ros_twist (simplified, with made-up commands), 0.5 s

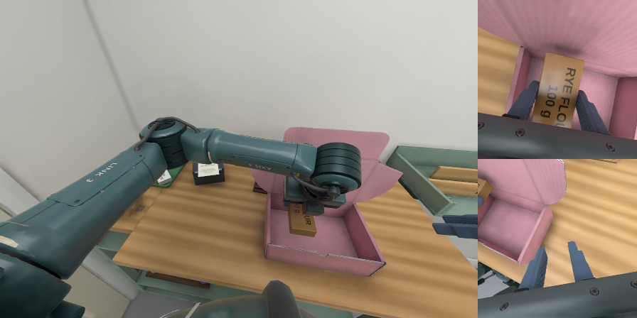R 378 -356 175, 49 37 -79, 60 -80 0, 33. L 410 -83 129, 41 1 -91, 4 -100 0, 55. Base. Camera 115 18 474, 79 16 -60, 20 -98 0

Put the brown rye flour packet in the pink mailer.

right_twist: {linear: {x: 0.000, y: 0.000, z: 0.000}, angular: {x: 0.00, y: 0.00, z: 0.00}}
right_gripper: {position: 0.033}
left_twist: {linear: {x: 0.002, y: -0.001, z: -0.088}, angular: {x: 0.00, y: 0.02, z: 0.00}}
left_gripper: {position: 0.053}
cmd_vel: {linear: {x: 0.000, y: 0.000}, angular: {z: 0.000}}
